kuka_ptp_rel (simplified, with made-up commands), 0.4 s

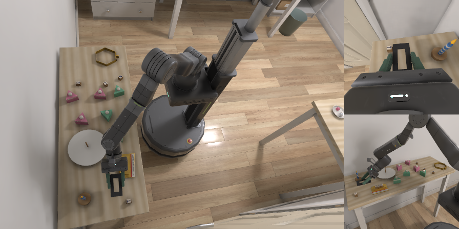R joints -40 59 65 71 37 81, 532 532 81, 6 79 -61, 100 -7 0, 50. Torso joints 468. Base. Camera 513 705 1145, -26 -40 -88, -96 22 18

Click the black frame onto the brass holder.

PTP_REL {A1 4.37, A2 -5.10, A3 14.26, A4 11.57, A5 -0.77, A6 -15.20}
GRIP(40.1)
